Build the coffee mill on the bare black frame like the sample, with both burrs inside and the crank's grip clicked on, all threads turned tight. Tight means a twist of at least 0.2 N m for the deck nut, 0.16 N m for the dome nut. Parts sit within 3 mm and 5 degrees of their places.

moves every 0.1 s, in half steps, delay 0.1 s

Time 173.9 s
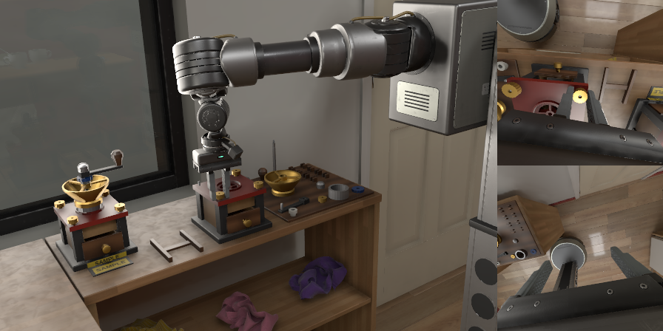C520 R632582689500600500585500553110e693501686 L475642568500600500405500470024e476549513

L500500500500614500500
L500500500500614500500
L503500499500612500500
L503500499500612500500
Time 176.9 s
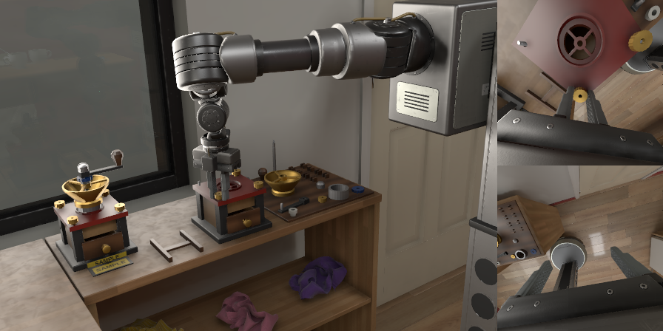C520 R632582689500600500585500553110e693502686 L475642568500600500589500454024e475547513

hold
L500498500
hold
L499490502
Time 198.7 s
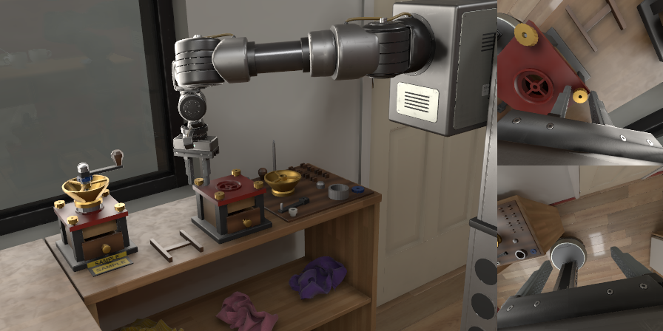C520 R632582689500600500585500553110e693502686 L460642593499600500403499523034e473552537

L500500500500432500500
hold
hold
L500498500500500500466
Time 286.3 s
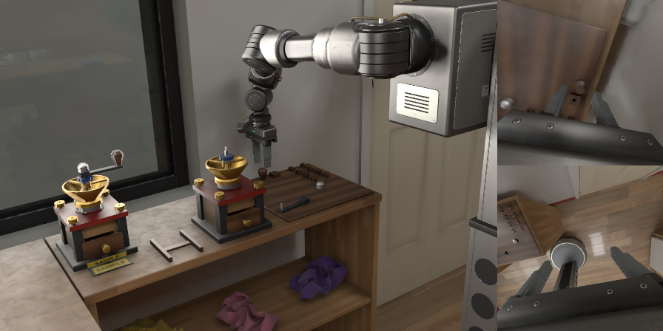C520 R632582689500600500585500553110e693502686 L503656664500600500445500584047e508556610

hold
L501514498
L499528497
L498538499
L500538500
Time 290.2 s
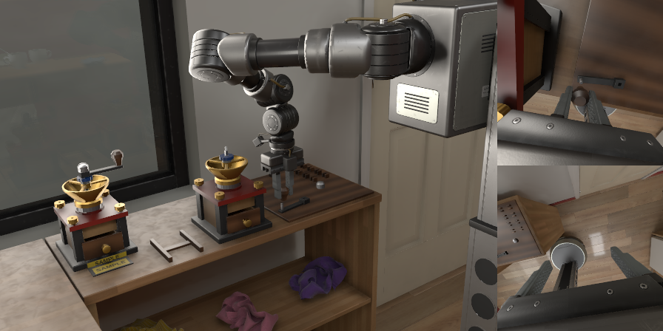C520 R632582689500600500585500553110e693502686 L517656598500600500584499555028e477552566

hold
hold
hold
hold
hold
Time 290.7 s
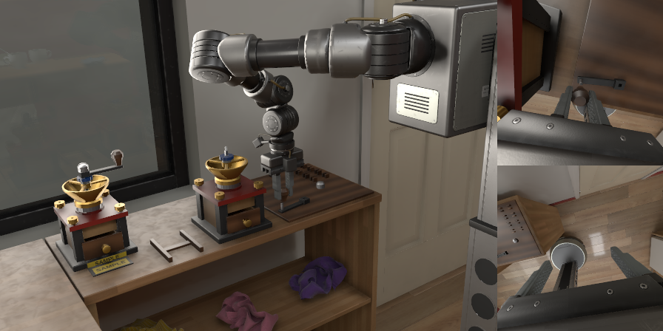C520 R632582689500600500585500553110e693502686 L517657599500600501583499555028e477553566

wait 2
L497502505499500502500
L493504510
L494506511
L497508505
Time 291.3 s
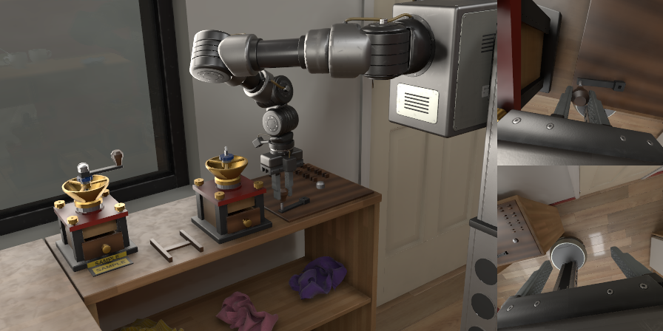C520 R632582689500600500585500553110e693502686 L516657600500600500583500555028e478553567

L499508502
L500508500
L500510500
L500510500
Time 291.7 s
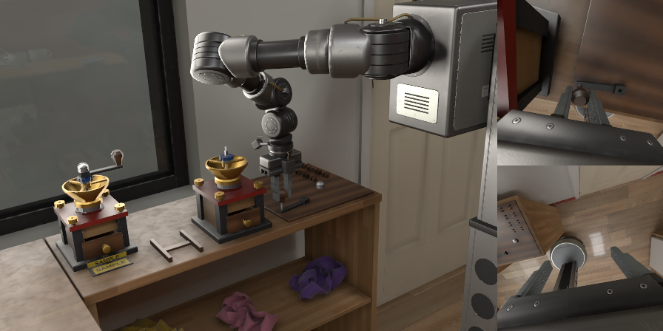C520 R632582689500600500585500553110e693502686 L515659600500600500583500555028e478554567

hold
hold
hold
L500508500
L500518500
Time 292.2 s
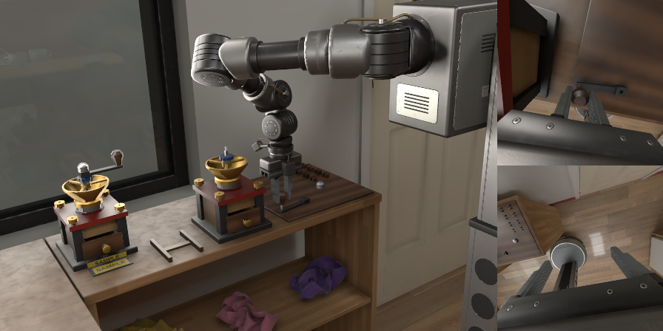C520 R632582689500600500585500553110e693502686 L515660600500600500583500555028e478555568

L501520498
L498518499
L500516500
L500516500
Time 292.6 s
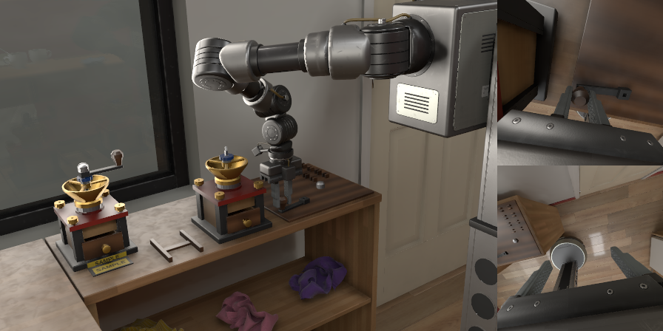C520 R632582689500600500585500553110e693502686 L515664600500600500583500555028e478558568

L500520500
L500524500
hold
hold
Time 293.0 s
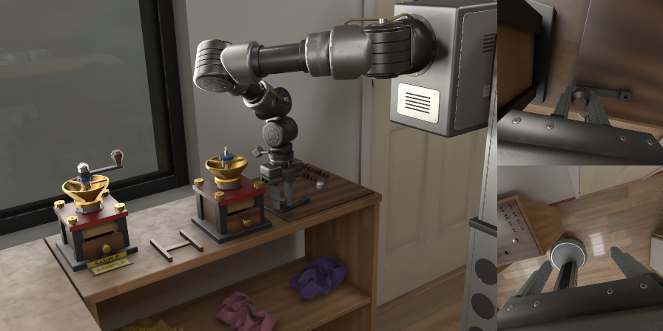C520 R633582689500600500585500553110e693502686 L515665601499600500583501555029e479559568

hold
hold
hold
L498490499
L500464500
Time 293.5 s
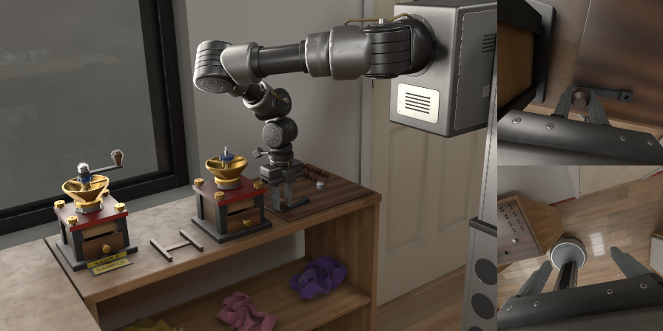C520 R633582689500600500585500553110e693502686 L515665600499600500583500555028e478559568

L500426500e494440495
L503402499
L503390499
L503390499
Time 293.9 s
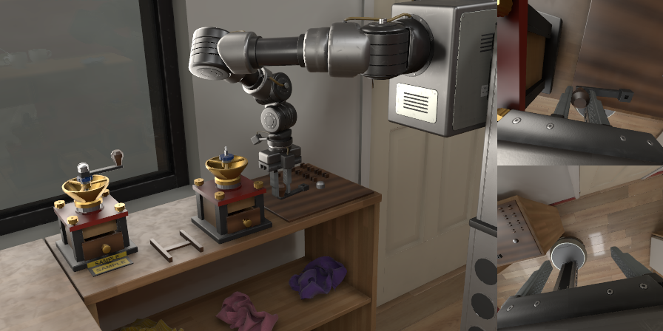C520 R632582690500600500585500553110e693502686 L515652601500600500583500555028e477549567

L500390500
L497394501498494499500e505420478
L495410502498474499500e507432479
L493430501500452500500e505452478
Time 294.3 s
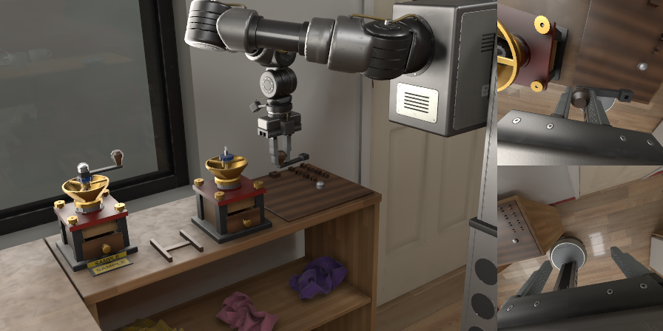C520 R632582689500600500585500553110e693502686 L515629600500600500583500556028e477533562

L488456501500440500500e501472480
L486474501500434500500e499484484
L484486501500432500500e499492486
L484486501500430500500e499492486
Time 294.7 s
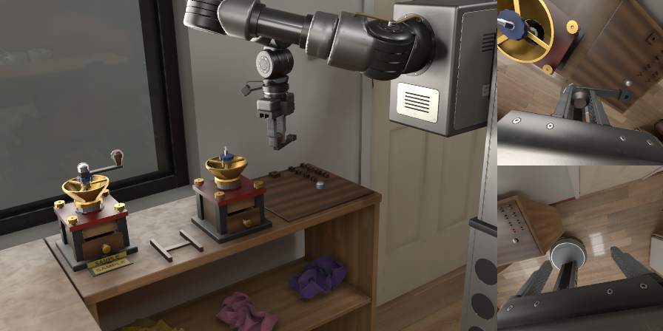C520 R632582689500600500585500553110e693502686 L513619601499600500553501585028e478526558

L486484501500432500500e499492486
L487484502500432500500e498496487
L488486501500432500500e499494488
L486486501500430500500e499492488
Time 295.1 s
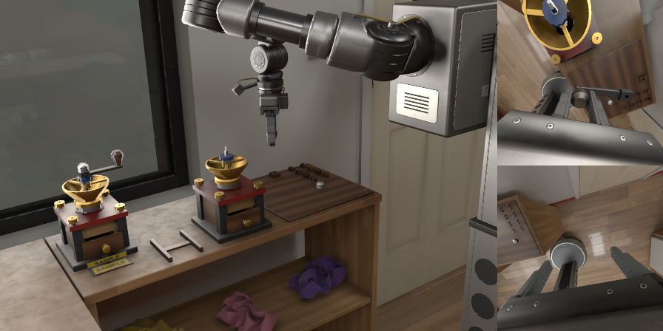C520 R632582689500600500585500553110e693502686 L510616601500600500505501600028e478524555

L484484501500432500500e499492486
L486484501500432500500e497494485
L487486500502432501500e501494489
L487484500502432501500
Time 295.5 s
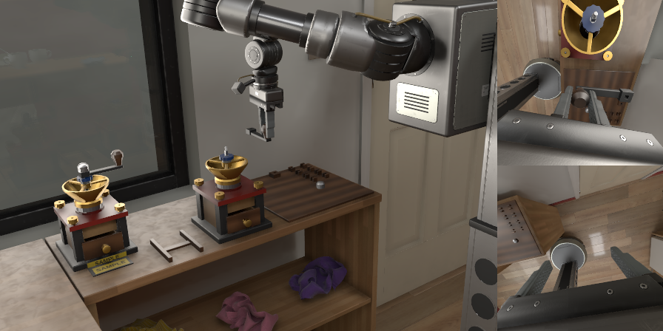C520 R632582689500600500585500553110e693502686 L507612601500600499455501590028e478523552

L487484500500432500500e503484490
L486486501500430500500e506476492
L485484503500430500500e506478492
L486484501500432500500
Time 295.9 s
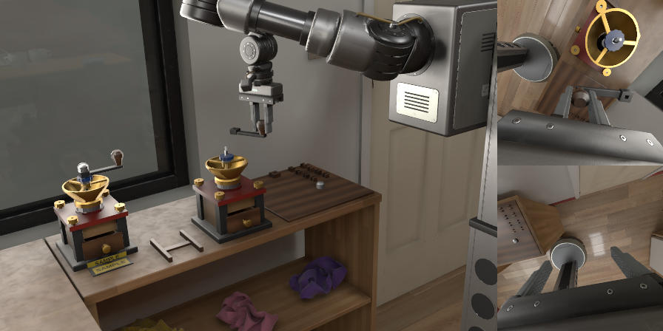C520 R632582689500600500585500553110e693502686 L504610601500600500417500556028e478520550

L487484500500432500500
L487484500500432500500
L487486500500432500500
L486486501501432503500e501494494
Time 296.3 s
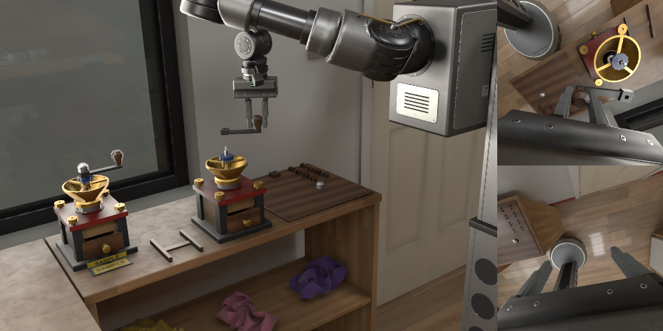C520 R632582689500600500585500553110e693502686 L501606601500600500400500509028e478519548

L487494502501438503500e500496496
L490504502500450500500e499500497
L494516499500468500500
L496520498500486500500
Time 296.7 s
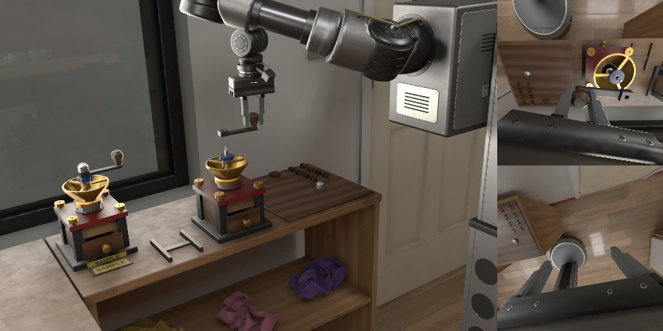C520 R632582689500600500585500553110e693502686 L498605602500600500407500464028e478518547

L498514499
L500504500
hold
hold
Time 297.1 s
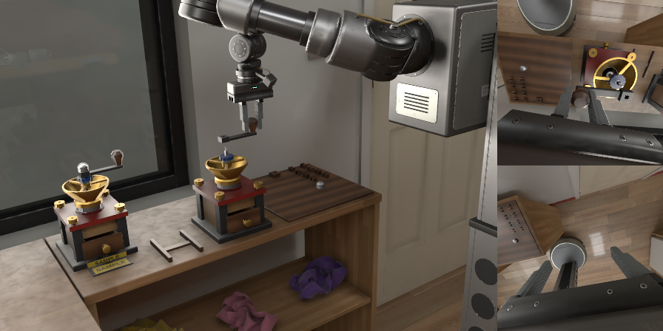C520 R632582689500600500585500553110e693502686 L497608602500600500409500458028e478520547

hold
hold
L500500500500498500500
hold
hold
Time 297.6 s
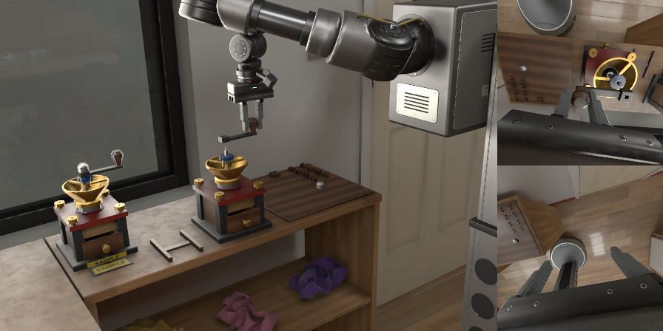C520 R632582689500600500585500553110e693502686 L497608602500600500409500458028e478520547

hold
L504502493
L506506485
L506508485
L502508492
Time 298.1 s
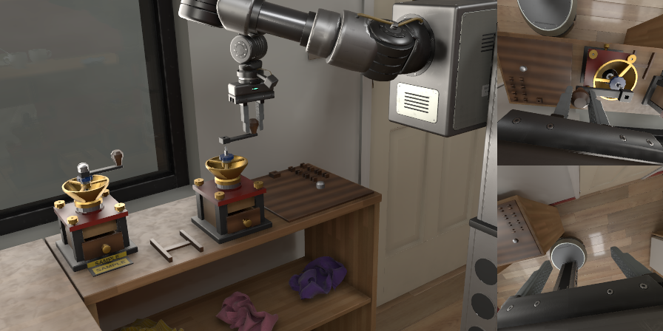C520 R632582690500600500585500553110e693502686 L498609600500600500409500458028e477521546

L501510498
L502512501499498502500
L502516501
L500516500
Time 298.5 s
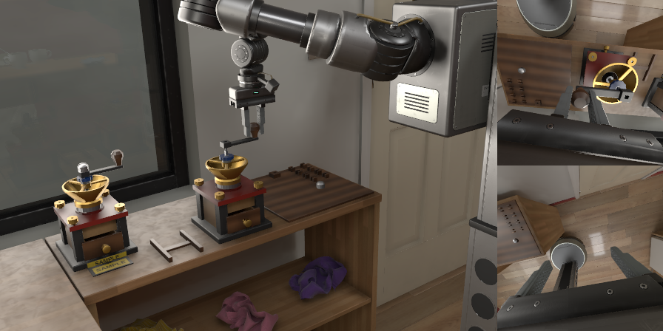C520 R632582689500600500585500553110e693502686 L498611599500600500410500457028e477522546

L499516497
L499512497
L500506500
hold
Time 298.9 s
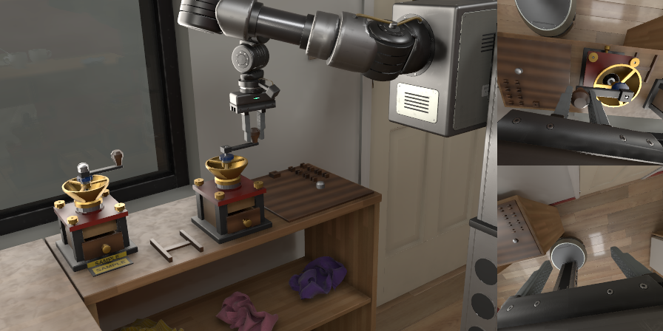C520 R632582689500600500585500553110e693502686 L498615599499600500410499457028e477524547

hold
hold
hold
L501504498
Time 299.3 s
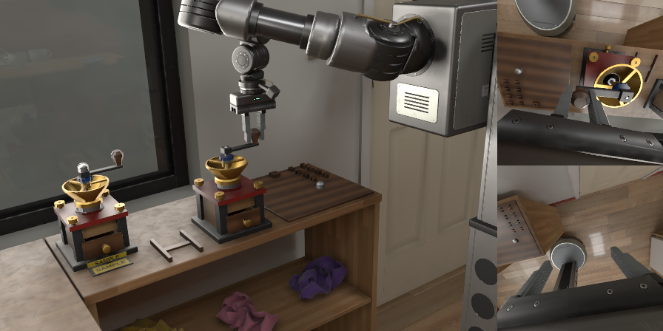C520 R632582689500600500585500553110e693502686 L498615599499600500410499457028e477524547

L501510498
L500512500
L500508500
L500504500
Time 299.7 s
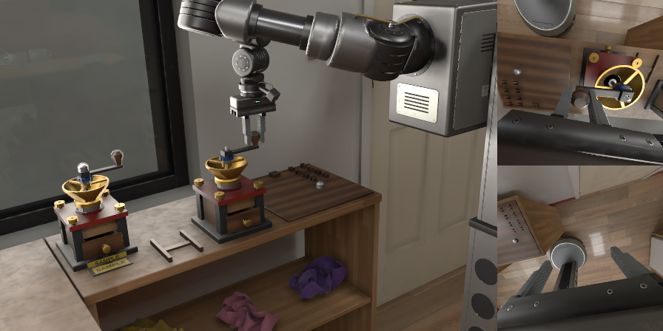C520 R632582689500600500585500553110e693502686 L498617599499600500410499457028e476525548

hold
hold
R500500500500490500500e499488493 L500502500501500498514
R500500500500478500500e498480487 L500498500
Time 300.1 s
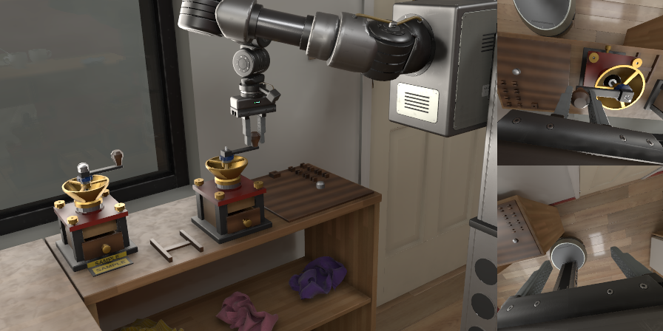C520 R632582689500600500585500553110e693502686 L498617599499600500410499457028e476526548

R500498500500460500500 L500484500
R498498499500444500500 L500466500501500498508
R500500500500438500500e497492496 L502436501
R503500499500436500500 L509418505500504500500
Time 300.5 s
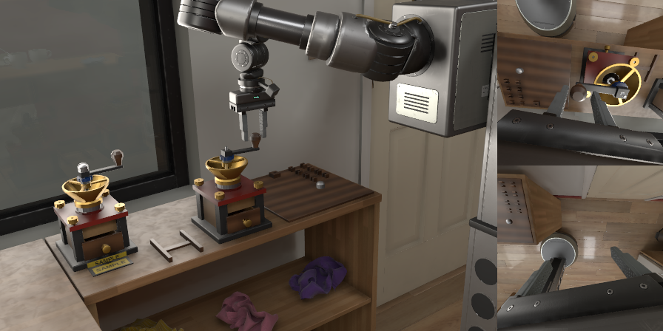C520 R632582689500600500563500578110e692499684 L498612599500600500410500457042e477524547

R503500499500432500500 L534442529500516500500e520454531
R503500499500434500500 L561488552498526499500e522470575
R501500503500434500500 L570528564498532499500
R500502504500434500500 L567554562500532500500
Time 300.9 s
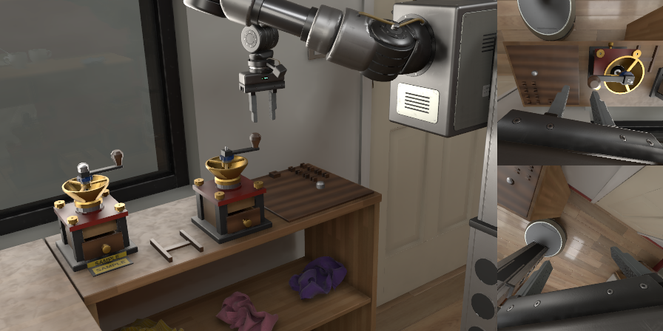C520 R633582689500600500519500598110e692498684 L507604607500600500405500470040e480516553

R499502502500434500500 L561568555500528500500
R498500499500432500500e498492495 L560574550500526500500
R499498497500432500500 L558576549501526498500
R501498498500434500500 L557576550503526499500e533548587
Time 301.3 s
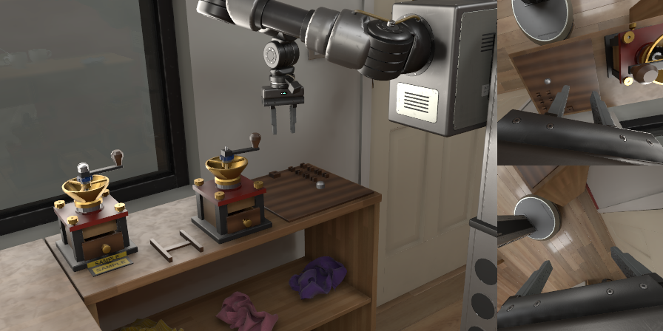C520 R632582690500600500469500595110e692497683 L520618618499600499400499490040e485522574

R500500500500434500500 L558576553502528501500e537548585
R499500502500434500500 L556576552500526500500e541552580
R500500500500432500500 L557578550500526500500e542558574
R501500498500432500500 L555576549503526499500e548558568
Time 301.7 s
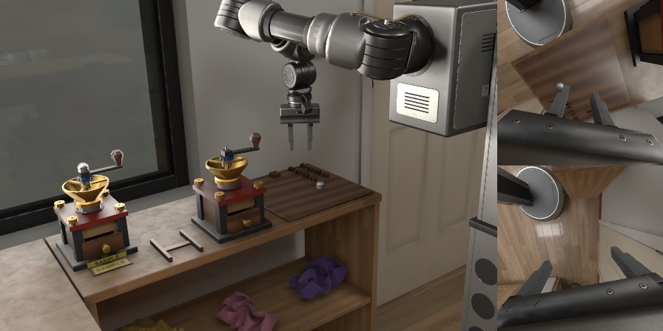C520 R632582690500600500428500569110e692496682 L532635629500600499400500510040e493533593

R501500498500432500500 L558576549503526499500
R500498500500434500500 L554576547500526500500
R500498500500434500500 L542572536500520500500
R500500500500434500500e499490497 L528568524502512501500
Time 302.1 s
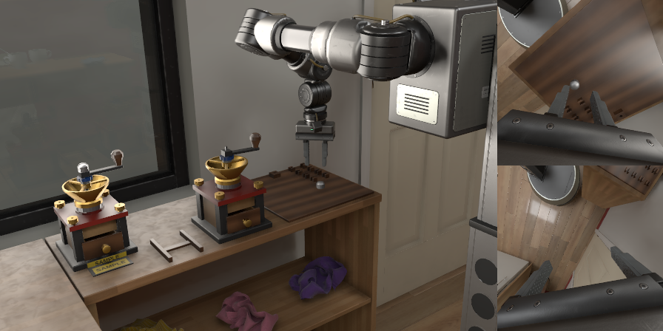C520 R632582689500600500404500526110e692496682 L544651640500600499404500529040e504545607

R498500499500442500500 L514550512502506501500
R499498497502450501500 L503534504
R499500497500466500500 L498516499
R500498500500480500500
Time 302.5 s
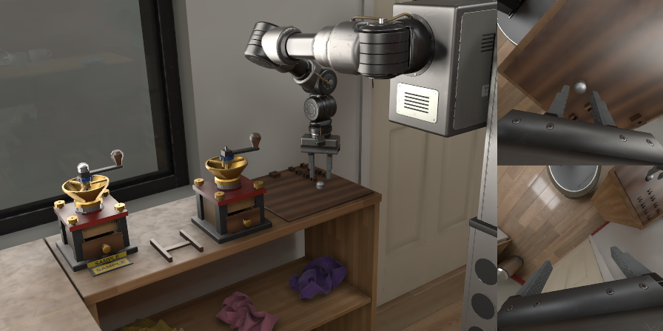C520 R632582689500600500401500486110e692495681 L547661642499600499406500533040e509554611

R502500501500490500500
R500500500
hold
hold
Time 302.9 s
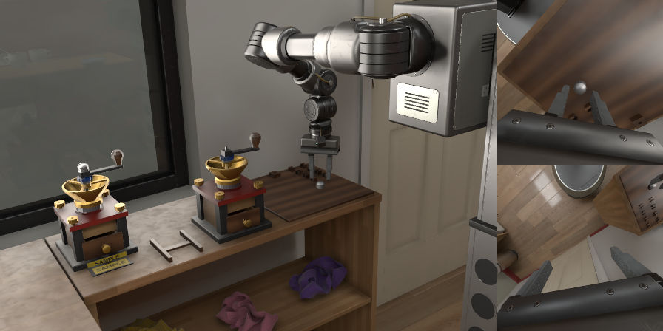C520 R632582690500600500402500479110e692495681 L547661642499600500406499533040e509555611

hold
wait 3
L500510500501500498500
L502520501
L500528500
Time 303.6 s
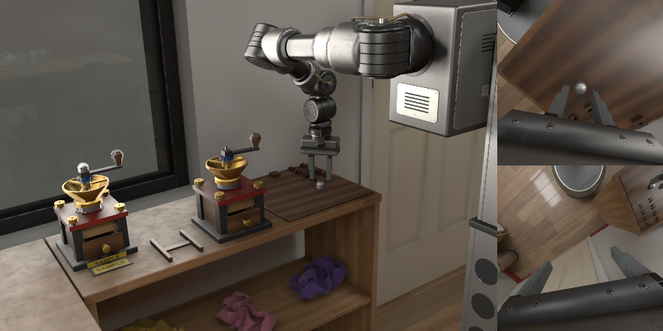C520 R632582689500600500402500480110e692495681 L547663642500600500405500533040e509555611

L500528500
L500524500
L500516500
L500506500
